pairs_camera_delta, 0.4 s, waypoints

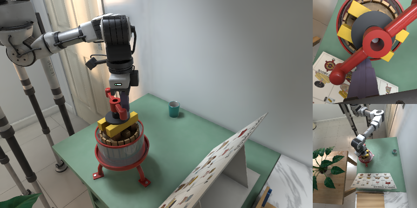R -92 9 622, 2 83 55, 1 -55 83, 0. Base. Camera 646, -2 -83 -55

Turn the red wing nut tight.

position x=-65 y=+2 z=+1 rotation rx=-0.2 ry=+0.1 rz=-0.1 grip=+1 | base forward=+0 left=+0 turn_left=+0.0
